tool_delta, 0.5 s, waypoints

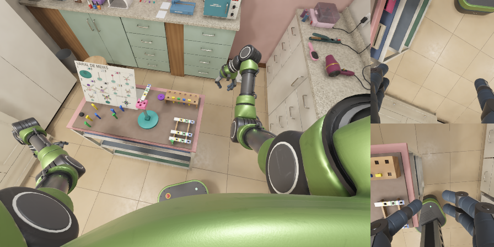R 228 713 584, 4 100 1, 98 -4 -17, 30, tips 0 -24 145, 12 23 147, -12 23 147. L -669 831 206, 0 100 0, 22 0 -98, 126, tips 0 75 145, 12 -74 147, -12 -74 147. Base. Camera 1021, 0 90 44, 100 0 0

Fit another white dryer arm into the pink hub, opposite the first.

R500500500500500500501t500500500i500500500m500500500 L500500500500500500500 B471413486
